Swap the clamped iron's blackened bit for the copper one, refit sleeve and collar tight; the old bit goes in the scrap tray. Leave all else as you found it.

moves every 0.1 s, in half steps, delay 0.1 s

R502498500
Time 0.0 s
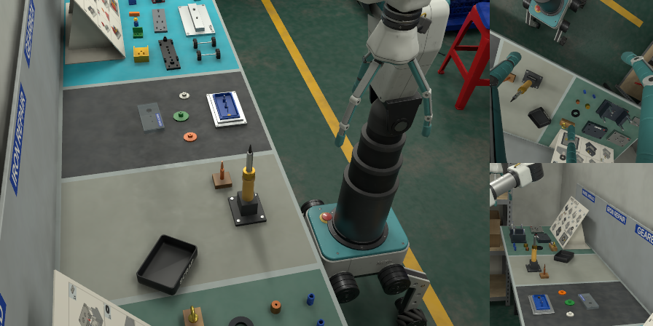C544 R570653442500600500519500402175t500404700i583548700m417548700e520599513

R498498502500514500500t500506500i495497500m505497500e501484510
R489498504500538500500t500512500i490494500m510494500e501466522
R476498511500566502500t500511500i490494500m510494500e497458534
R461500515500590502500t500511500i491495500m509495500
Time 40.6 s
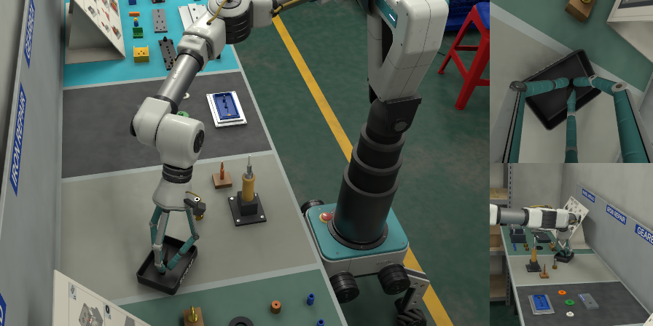C544 R470734415486591460403479485011t500488700i510505700m489506699e502649528

Rt500494500i506504500m495503500
Rm497502500
hold
hold
hold
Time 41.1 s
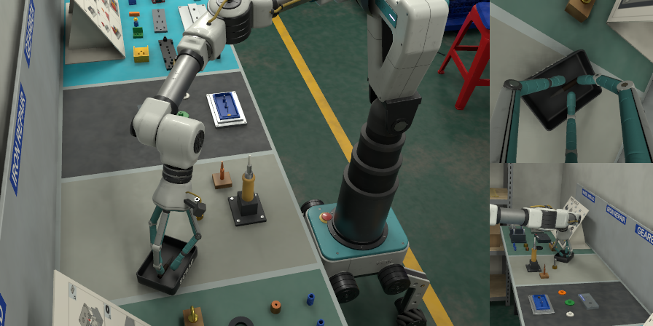C544 R470734415486591460403479485024t500481700i516509700m484509699e502649528

R502480500
R504462503
R508442513504496501500
R516434529510492499500
R526430558514488500500
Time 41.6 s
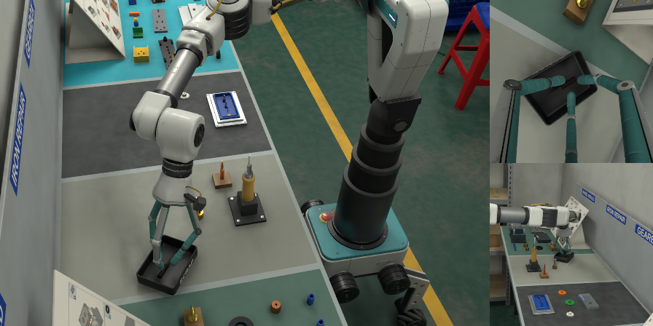C544 R470729415486591460404479484024t500481700i516509700m484509699e501646529

R536436584518484501500
R544444603520482499500
R548454612522482499500
R552464615523482497500
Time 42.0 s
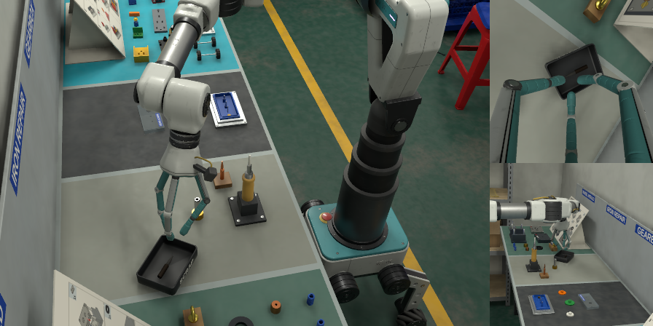C544 R477717431489595469406480473024t500481700i516509700m484509699e495633543

R552470617523482497500
R551476619523480497500e487460573
R551482619523480495500
R551488619521480495500
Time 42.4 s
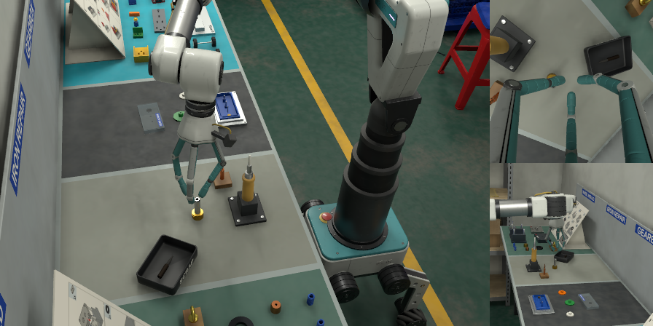C544 R485712453493598480410485460024t500481700i516509700m484509699e493625556

R552496617521482495500
R550506612521482495500
R548516602521482495500
R535524576519482495500
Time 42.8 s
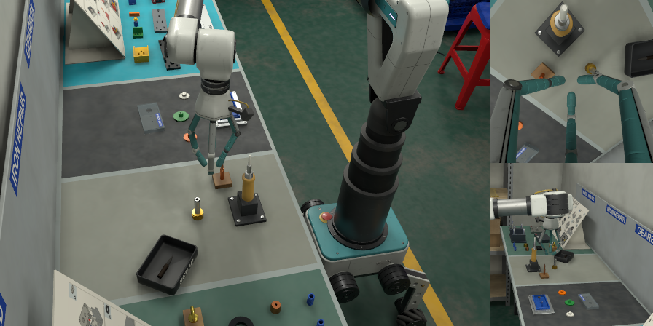C544 R495712474497600492415493448024t500481700i516509700m484509699e492623568

R523530548515486494500
R513522522511492496500
R507512507
hold
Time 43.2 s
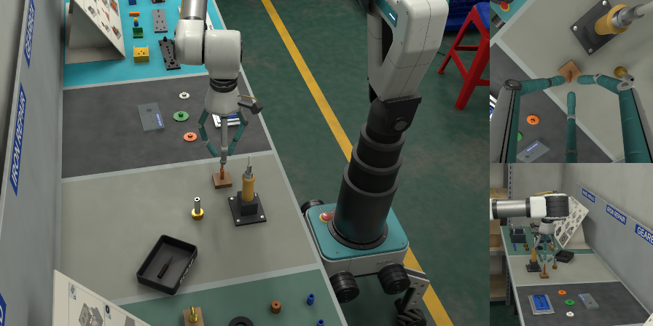C544 R499717483500600499419500442024t500481700i516509700m484509699e492624570

hold
hold
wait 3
R501498496
hold
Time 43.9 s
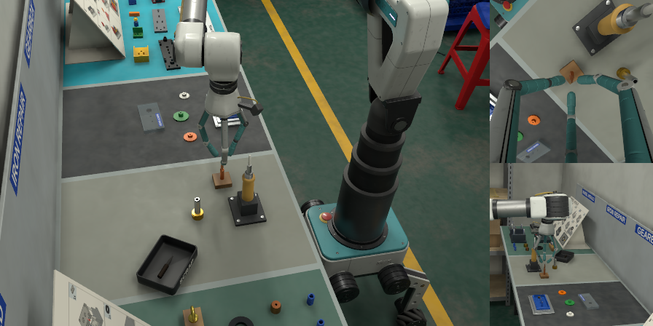C544 R499717483500600500419500442024t500481700i516509700m484509699e492624569

hold
hold
R502514500t500501500i499500500
R502532502t500505498i494496498m506497498e498514500
R500550502t500502500i499499500m501499500
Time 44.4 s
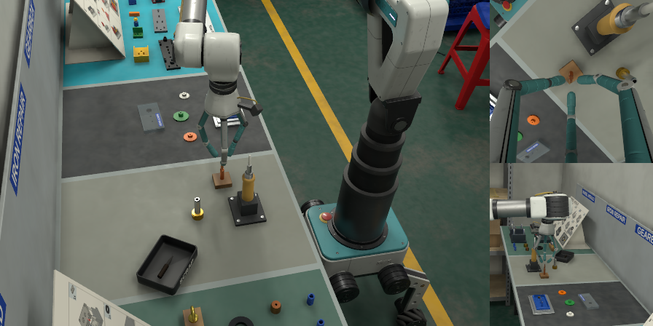C544 R499717483500600500419500442024t500482700i516509700m484509699e492625569

R500558500t500503499i496498499m504498499
R502556498t500500501i500500501m500500501
R502548498t500503501i497498501m503498501
R502530498t500503501i497498501
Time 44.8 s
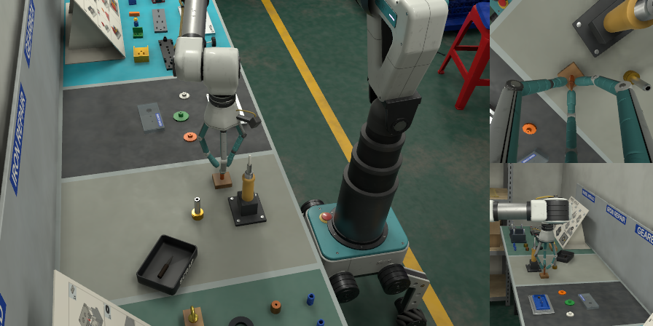C544 R498728483500600500419500442016t500485699i512507699m488507699e491631568

R502514500t500505500i495497500m504498500
Rt500506500i495497500m505497500
Rt500506500i499500500
Rt500503498i494497497m505497498
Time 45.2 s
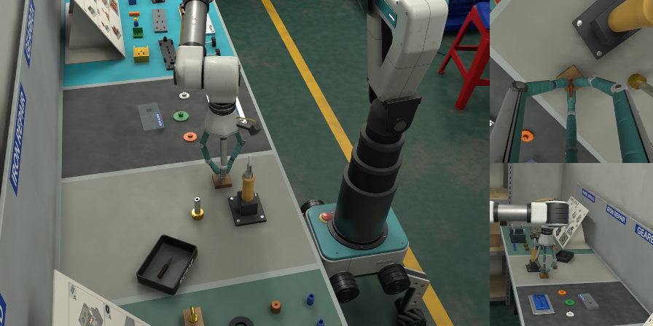C544 R498731483500600500419500442007t500490700i509505701m491505700e491632568

R502498498t500505497i491495496m508495496
R502488498t500503498i493495497m505496497
R502474498i494496498
R502454498i494497498
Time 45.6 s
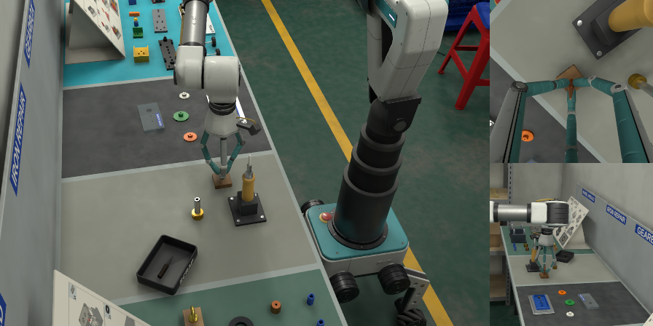C544 R498731483500600500419500442006t500490699i508504700m491505700e491632568

R505440497m505497498
R507418493
R510400485e506446499
R515386478e510436489
